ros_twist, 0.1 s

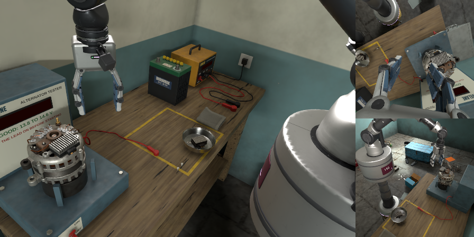R 569 210 381, -1 -3 -100, 61 79 -3, 72. Camera 160 561 723, 38 -72 -58, -83 -54 12

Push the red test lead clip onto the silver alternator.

twist: {linear: {x: -0.015, y: -0.097, z: -0.043}, angular: {x: 0.04, y: -0.03, z: -1.21}}
gripper: {position: 0.072}
